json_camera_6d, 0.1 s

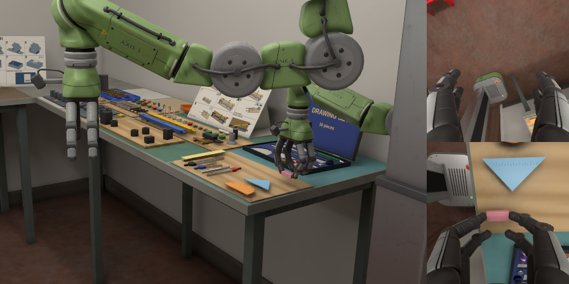R 222 78 1456, -3 96 26, -58 -23 78, 36, tips 18 -26 147, 18 26 147, -18 20 145, -18 -21 145. L -250 2 1018, -2 96 26, -18 -26 95, 126, tips 18 74 147, 18 -74 147, -18 -74 147, -18 74 147. Base. Camera 495, 3 -96 -26
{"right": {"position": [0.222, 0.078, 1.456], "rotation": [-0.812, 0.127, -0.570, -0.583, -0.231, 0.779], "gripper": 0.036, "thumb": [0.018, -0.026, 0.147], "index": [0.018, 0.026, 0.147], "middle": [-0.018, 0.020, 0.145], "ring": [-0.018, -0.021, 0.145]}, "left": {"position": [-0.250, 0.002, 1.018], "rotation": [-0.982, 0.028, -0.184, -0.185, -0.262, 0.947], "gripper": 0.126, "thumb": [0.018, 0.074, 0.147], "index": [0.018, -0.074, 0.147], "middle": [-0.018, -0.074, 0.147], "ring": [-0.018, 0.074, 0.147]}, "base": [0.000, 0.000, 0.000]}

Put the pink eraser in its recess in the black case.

{"right": {"position": [0.246, 0.064, 1.496], "rotation": [-0.821, 0.129, -0.557, -0.571, -0.229, 0.788], "gripper": 0.021, "thumb": [0.018, -0.021, 0.146], "index": [0.018, 0.019, 0.145], "middle": [-0.018, 0.019, 0.145], "ring": [-0.018, -0.019, 0.145]}, "left": {"position": [-0.250, 0.002, 1.018], "rotation": [-0.983, 0.028, -0.184, -0.185, -0.262, 0.947], "gripper": 0.126, "thumb": [0.018, 0.074, 0.147], "index": [0.018, -0.074, 0.147], "middle": [-0.018, -0.074, 0.147], "ring": [-0.018, 0.074, 0.147]}, "base": [0.000, 0.000, 0.000]}
